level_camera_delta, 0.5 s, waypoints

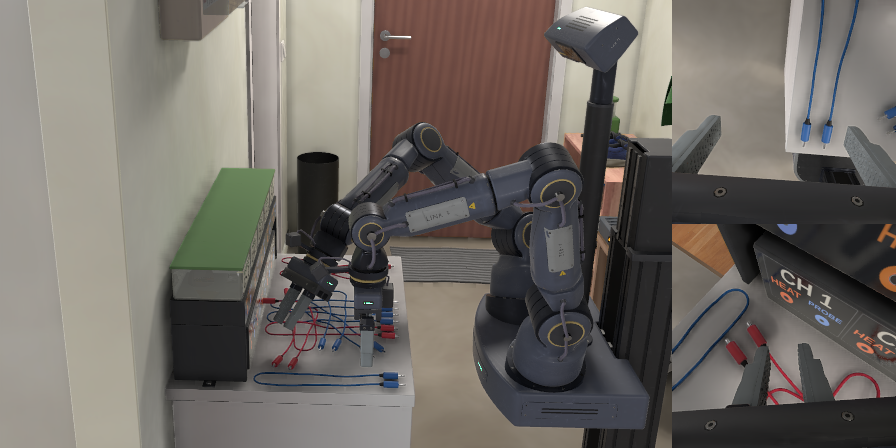R -90 789 1531, -50 77 -40, -63 0 78, 24. L 65 744 1360, 0 100 0, 2 0 100, 110. Base. Camera 858, 1 36 93, 100 -1 0

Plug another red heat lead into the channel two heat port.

R493523454497474503500 L500500500500500500500 B500500500
